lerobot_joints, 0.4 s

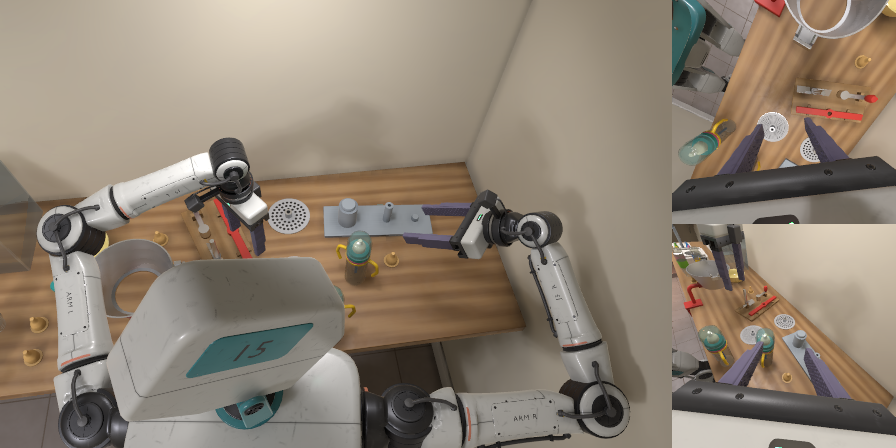R joints 76 89 -54 106 -51 69 -39, 456 -310 275, 42 67 -61, 84 -54 0, 76. L joints 107 20 -83 89 -74 103 -154, 447 62 221, 0 0 -100, 71 71 0, 75. Torso joints 355. Base. Camera -110 -105 1139, 54 -3 -84, 0 -100 3
{"right_j1.pos": 75.5, "right_j2.pos": 89.0, "right_j3.pos": -54.1, "right_j4.pos": 106.1, "right_j5.pos": -51.4, "right_j6.pos": 69.1, "right_j7.pos": -39.4, "right_grip.pos": 59, "left_j1.pos": 106.6, "left_j2.pos": 20.5, "left_j3.pos": -82.9, "left_j4.pos": 88.6, "left_j5.pos": -74.2, "left_j6.pos": 103.0, "left_j7.pos": -154.2, "left_grip.pos": 59, "t1.pos": 355.3, "forward.pos": 0.0, "left.pos": 0.0, "turn_left.pos": 0.0}

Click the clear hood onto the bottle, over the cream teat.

{"right_j1.pos": 74.4, "right_j2.pos": 90.7, "right_j3.pos": -54.1, "right_j4.pos": 100.4, "right_j5.pos": -48.7, "right_j6.pos": 72.6, "right_j7.pos": -45.9, "right_grip.pos": 59, "left_j1.pos": 106.6, "left_j2.pos": 20.5, "left_j3.pos": -82.9, "left_j4.pos": 88.6, "left_j5.pos": -74.2, "left_j6.pos": 103.0, "left_j7.pos": -154.2, "left_grip.pos": 59, "t1.pos": 355.3, "forward.pos": 0.0, "left.pos": 0.0, "turn_left.pos": 0.0}
